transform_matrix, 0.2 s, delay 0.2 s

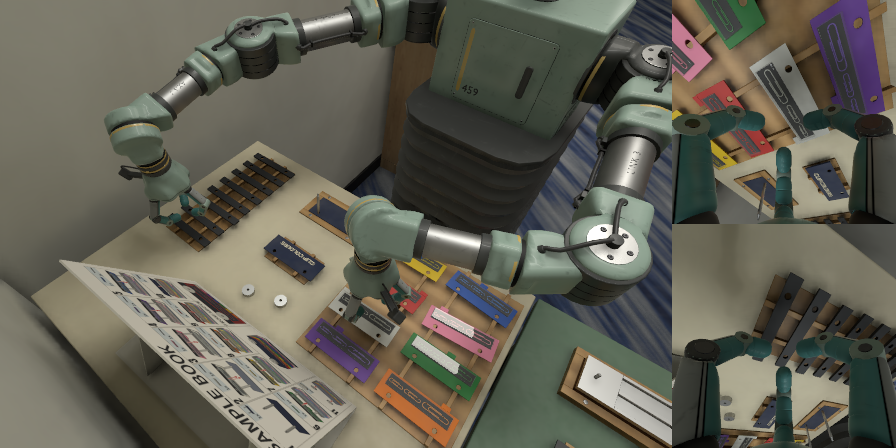R 609 -413 62, -11 1 -99, -99 3 11, 30, tips 0 -23 132, 20 11 132, -20 11 133. L 509 28 54, -6 0 -100, 100 6 -6, 45, tips 0 31 133, 26 -15 133, -26 -15 133. Base. Camera 820 204 708, -49 -41 -77, -65 76 1
right matrix: -0.029 -0.994 -0.110 0.609 -1.000 0.028 0.009 -0.413 -0.006 0.110 -0.994 0.062; gripper: 0.030; thumb: 0.000 -0.023 0.132; index: 0.020 0.011 0.132; middle: -0.020 0.011 0.133
left matrix: -0.058 0.996 -0.062 0.509 0.998 0.058 0.000 0.028 0.003 -0.062 -0.998 0.054; gripper: 0.045; thumb: 0.000 0.031 0.133; index: 0.026 -0.015 0.133; middle: -0.026 -0.015 0.133
base: 0.000 0.000 0.000

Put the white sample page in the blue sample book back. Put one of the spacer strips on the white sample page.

right matrix: 0.033 -0.993 -0.115 0.613 -0.999 -0.032 -0.004 -0.418 0.000 0.115 -0.993 0.042; thumb: 0.000 -0.023 0.133; index: 0.019 0.012 0.132; middle: -0.020 0.012 0.133
left matrix: -0.058 0.996 -0.069 0.508 0.998 0.058 0.003 0.027 0.007 -0.069 -0.998 0.051; thumb: 0.000 0.030 0.133
